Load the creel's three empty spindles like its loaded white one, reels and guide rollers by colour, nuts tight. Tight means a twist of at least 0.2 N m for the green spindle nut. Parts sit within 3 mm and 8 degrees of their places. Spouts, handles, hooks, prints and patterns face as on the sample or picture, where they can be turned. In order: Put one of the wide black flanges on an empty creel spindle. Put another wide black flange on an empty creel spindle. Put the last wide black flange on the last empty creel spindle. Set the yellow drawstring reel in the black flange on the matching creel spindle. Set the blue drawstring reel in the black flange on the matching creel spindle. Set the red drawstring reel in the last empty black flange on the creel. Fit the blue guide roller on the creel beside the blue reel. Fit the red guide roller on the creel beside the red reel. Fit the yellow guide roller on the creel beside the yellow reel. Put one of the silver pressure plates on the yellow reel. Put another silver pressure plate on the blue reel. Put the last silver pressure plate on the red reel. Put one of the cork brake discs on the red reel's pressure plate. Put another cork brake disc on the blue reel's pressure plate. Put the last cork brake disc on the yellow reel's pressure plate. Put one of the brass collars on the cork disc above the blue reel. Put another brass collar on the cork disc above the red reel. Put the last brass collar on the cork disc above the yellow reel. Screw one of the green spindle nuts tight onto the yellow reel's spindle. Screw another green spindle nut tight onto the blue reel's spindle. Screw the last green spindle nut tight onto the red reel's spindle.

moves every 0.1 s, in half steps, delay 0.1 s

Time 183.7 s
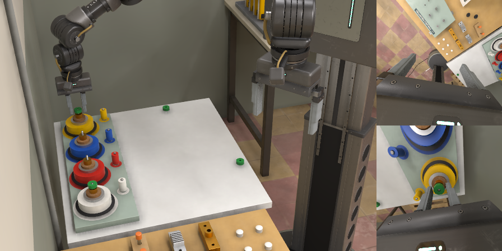C532 R404735643500600500404500473033e452633664 L546643479500600500419500559110e605565503

R502498501500512500500
R502498501500548500500
R500498500500586500500
R500498500500604500500
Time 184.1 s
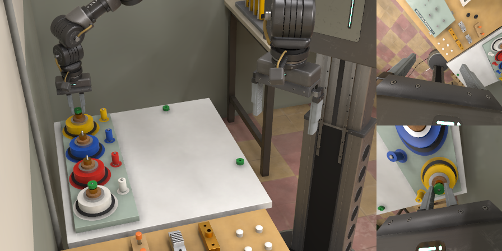C532 R404735643500600500400500498024e453634664 L546643479500600500419500559110e605565503

R500498500500608500500
R500498500502610501500
R500498500502608501500
R500498500502606501500
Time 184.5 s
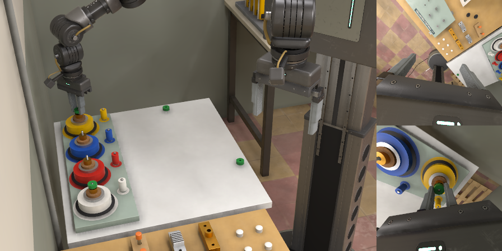C532 R404735643500600500423500563024e453636665 L546643479500600500419500559110e605565503

R500498500502608501500
R499498502502608501500
R499498502502610501500
R499498502502610501500
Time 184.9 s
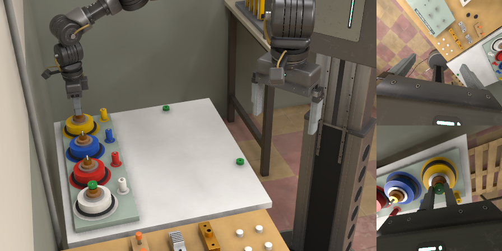C532 R404735643500600500502500600024e454639665 L546643479500600500419500559110e605565503

R499498502502608501500
R499498502502606501500e500502500
R499498502502608501500
R499498502502608501500
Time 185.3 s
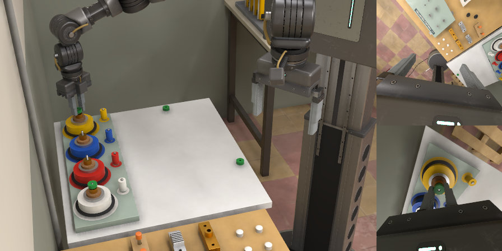C532 R404735642500600499574500568024e454641666 L546643479500600500419500559110e605566503

R499498502502608501500
R499498502501610498500
R501498503501608498500
R501498503502608501500
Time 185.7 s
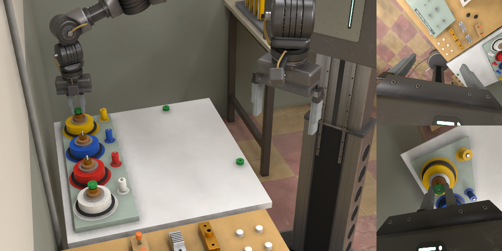C532 R404735642500600500600500493024e455643665 L546643479500600500419500559110e605566503

R501498503502608501500
R501498503500608500500
R501498503500608500500
R501498503501608498500
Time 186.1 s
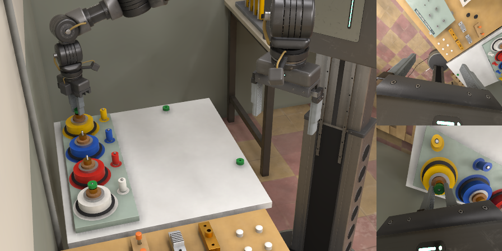C532 R404735643500600500563500423024e456646666 L546643479500600500419500559110e605566503

R502498501501608498500
R502498501500606500500
R502498501500608500500
R502498501500608500500
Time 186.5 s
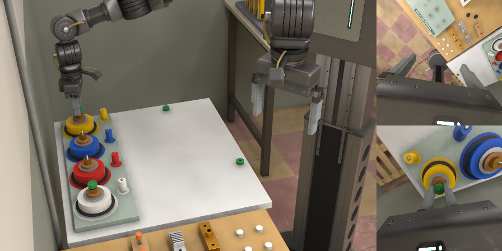C532 R404735643500600500488500401024e456648665 L546643479500600500419500559110e605566503

R502498501500600500500
R502498501500564500500
hold
hold
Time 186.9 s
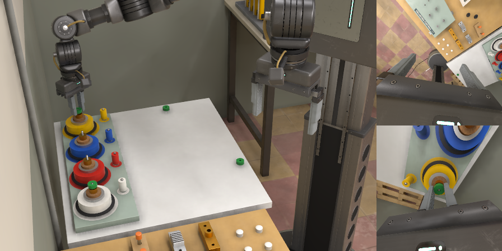C532 R404735643500600500436500423024e457649665 L546643479500600500419500559110e605566503

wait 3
R502496501
hold
hold
R502496501500498500510
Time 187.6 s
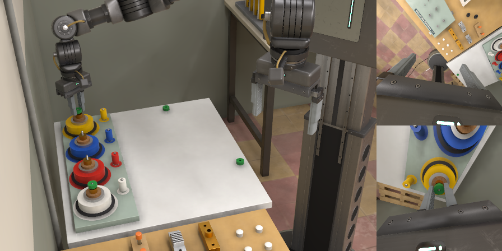C532 R404735643500600500435500424024e457649665 L546643479500600500419500559110e605566503

R502496501500488500509
R502496501500452500500
R503496499500414500500
R503498499500396500500
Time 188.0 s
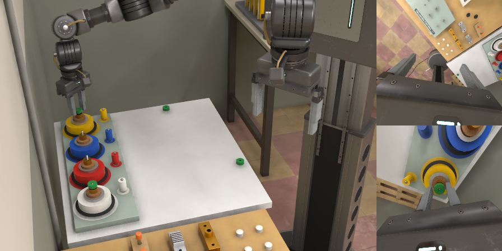C532 R404734643500600500456500410033e456648665 L546643480500600500419500559110e605565503

R500500500500392500500
R498500499500390500500
R500500500500392500500
R500498500500392500500
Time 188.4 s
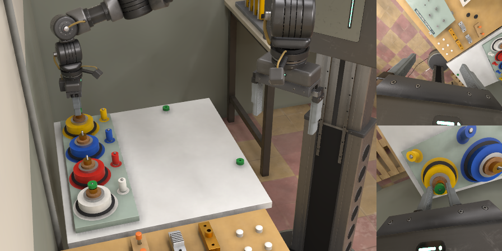C532 R404735643500600500534500406033e456646665 L546643479500600500419500559110e605566503

R502498501500392500500
R502498501500394500500e495482504
R500500500500392500500
R500500500500390500500
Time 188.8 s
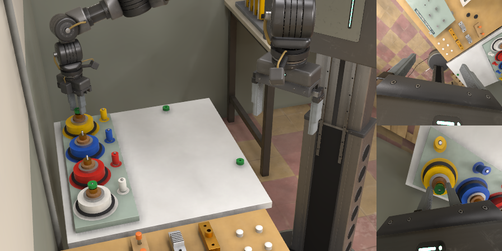C532 R404734643500600500592500460033e455643666 L546643480500600500419500559110e605566503

R501500498500392500500
R500498500500394500500
R500498500498392499500
R500500500498392499500
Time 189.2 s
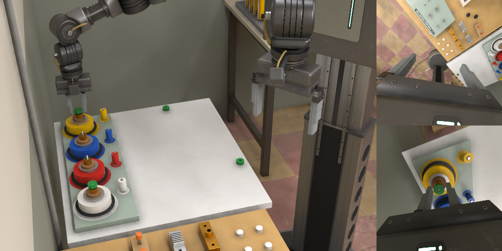C532 R404734643500600500592500539033e454641666 L546643479500600500419500559110e605566503

R500500500499392502500
R500498500499392502500
R500498500500392500500
R502498501500392500500
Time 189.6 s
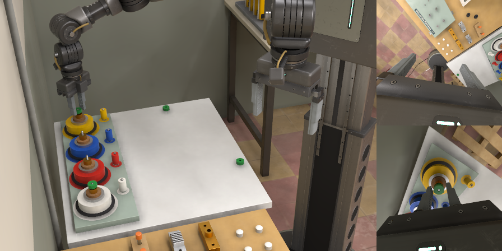C532 R404734643500600500544500590033e454640666 L546643479500600500419500559110e605566503

R500500500500392500500
R500500500500392500500
R500500500500394500500
R500498500500392500500
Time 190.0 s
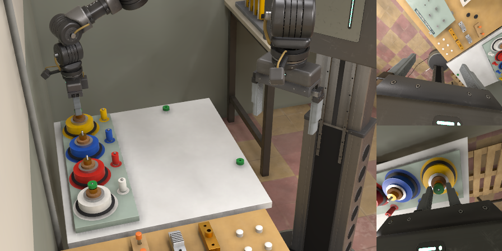C532 R404734643500600500456500590033e453637665 L546643479500600500419500559110e605566503

R500498500500392500500
R502500501498392499500
R500500500498394499500
R500498500500394500500
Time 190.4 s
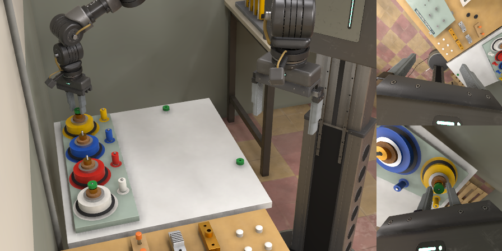C532 R404734643500600500408500540033e453635665 L546643479500600500419500559110e605566503

R501498498500400500500
R503500499500436500500
hold
hold
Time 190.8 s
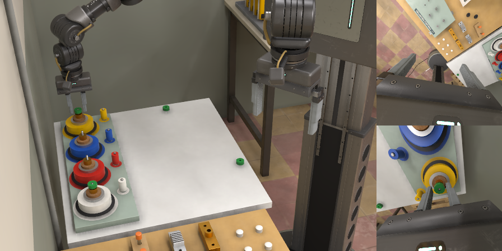C532 R404734643500600500404500473033e452634665 L546643479500600500419500559110e605566503

hold
R500498500500500500500
R500498500500500500479
R500500500500502500500
R500500500500512500500
R500500500500550500500
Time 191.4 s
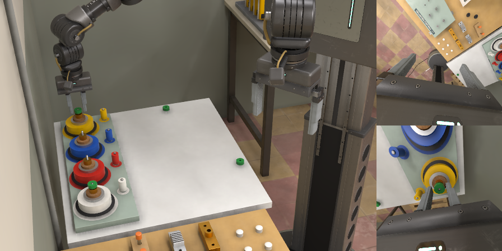C532 R404734643500600500404500473028e452634665 L546643479500600500419500559110e605566503

R502498501500588500500e501502503
R502498501500604500500
R500498500500608500500
R500498500500608500500
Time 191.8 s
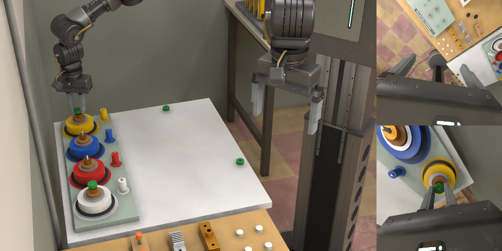C532 R404734643500600500407500537024e453635665 L546643479500600500419500559110e605566503

R500498500500608500500
R500498500500610500500
R500498500500608500500
R499498502502608501500
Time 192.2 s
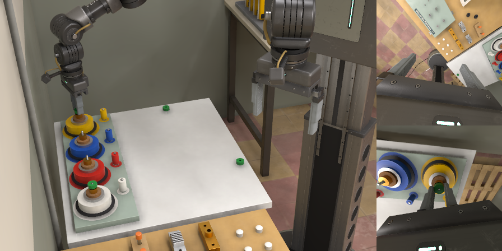C532 R404734643500600500463500593024e453637666 L546643479500600500419500559110e605566503

R499498502500608500500
R499498502500610500500
R499498502500608500500
R499498502500608500500
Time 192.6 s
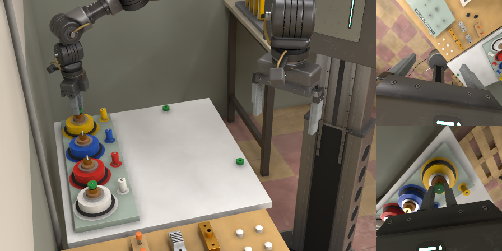C532 R404734643500600500532500595024e454639666 L546643479500600500419500559110e605566503

R499498502501608498500
R500498504501608498500
R500498504502608501500
R500498504502610501500
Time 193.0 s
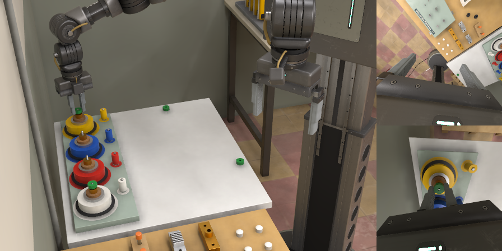C532 R404734642500600499594500533024e455642666 L546643479500600500419500559110e605566503

R501498503503608499500
R501498503501608498500
R501498503500608500500
R503498504500608500500
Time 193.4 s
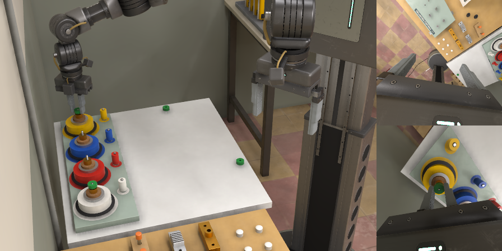C532 R404734642500600500589500454024e455645666 L546643479500600500419500559110e605566503

R503498504500608500500
R503498504501608498500e502502496
R503498504501608498500
R504498502501608498500
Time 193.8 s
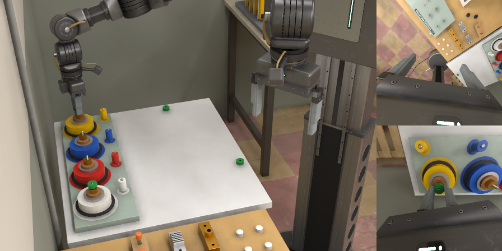C532 R404734643500600500538500407024e456646666 L546643479500600500419500559110e605566503

R504498502500608500500
R504498502500608500500
R504498502501602498500
R504498502501564498500
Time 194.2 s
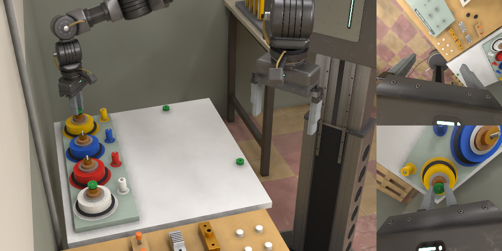C532 R404734643500600500459499409024e456648666 L546643479500600500419500559110e605566503

hold
hold
hold
R502498501500498500510
R502498501500488500509
